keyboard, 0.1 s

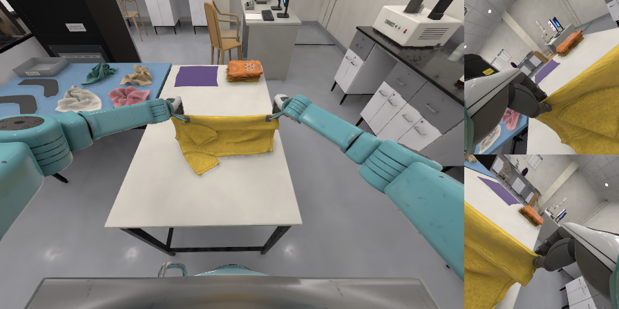R 188 480 602, 0 94 34, -2 -34 94, 0, tips 14 36 125, 21 49 125, 7 50 125. L -221 481 594, -1 94 34, 1 34 -94, 0, tips 15 -34 125, 21 -49 125, 6 -50 126. Base. Head 0 52. Camera 1447, 0 79 62, 100 0 0

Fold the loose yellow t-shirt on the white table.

L> f1 w1
